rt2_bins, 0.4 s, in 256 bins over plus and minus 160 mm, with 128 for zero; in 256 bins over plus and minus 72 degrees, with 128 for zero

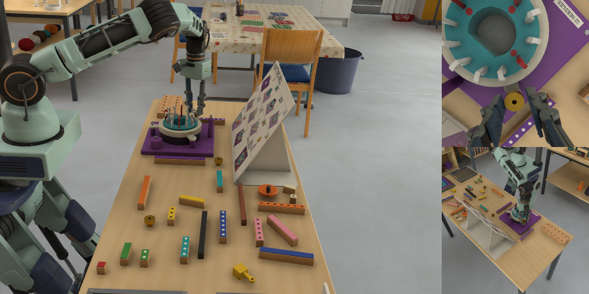R 423 444 92, 0 0 -100, -85 53 0, 33. Base. Camera 497 -1003 686, 2 89 -46, 100 0 4

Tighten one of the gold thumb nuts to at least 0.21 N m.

0 128 128 128 128 128 128 223 128 128 128
